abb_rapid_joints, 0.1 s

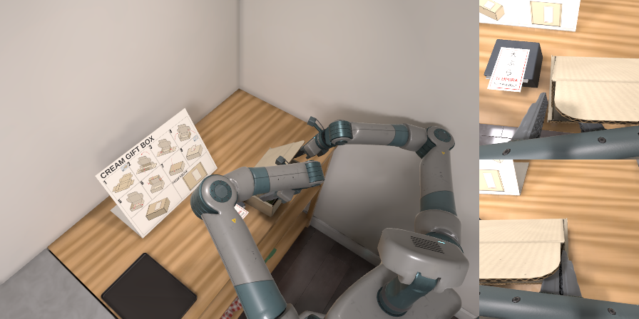R joints 90 56 -81 117 73 -70 50, 663 -238 123, 52 24 -82, 27 -96 -11, 2. L joints 113 1 -105 107 81 -91 138, 579 -49 118, 50 22 -84, 52 -85 9, 46. Torso joints 584. Base. Camera 33 422 1182, 53 -34 -77, -54 -84 0
T_ROB_R: MoveAbsJ [90.4,55.7,-80.8,116.9,73.1,-70.5,49.8], vmax, fine, tool0;
T_ROB_R: g_MoveTo 1.9;
T_ROB_L: MoveAbsJ [112.6,1.4,-104.6,107.3,80.9,-90.6,137.8], vmax, fine, tool0;
T_ROB_L: g_MoveTo 46.3;
Set_torso [583.7];
Set_base [0.0,0.0,0.0];

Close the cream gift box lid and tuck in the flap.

T_ROB_R: MoveAbsJ [90.7,54.8,-81.3,116.0,73.8,-71.9,49.6], vmax, fine, tool0;
T_ROB_R: g_MoveTo 0.0;
T_ROB_L: MoveAbsJ [114.5,0.8,-103.3,108.0,83.1,-92.0,137.1], vmax, fine, tool0;
Set_base [-0.1,0.2,0.0];
